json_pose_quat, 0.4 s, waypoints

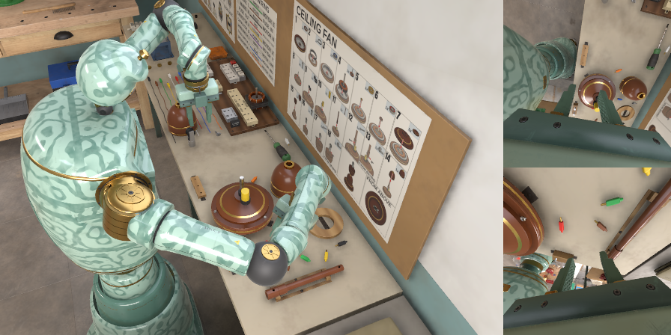R 442 -244 112, -40 -4 -92, 50 -85 -18, 46. L 321 97 322, -1 2 -100, 100 -3 -1, 42. Base. Camera 104 -901 1103, 25 67 -70, 93 -36 -1
{"right": {"position": [0.442, -0.244, 0.112], "rotation": [0.039, -0.940, -0.273, 0.201], "gripper": 0.046}, "left": {"position": [0.321, 0.097, 0.322], "rotation": [0.010, -0.716, -0.698, -0.005], "gripper": 0.042}, "base": [0.000, 0.000, 0.000]}

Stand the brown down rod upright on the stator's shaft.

{"right": {"position": [0.463, -0.327, 0.063], "rotation": [-0.001, -0.956, -0.037, 0.293]}}
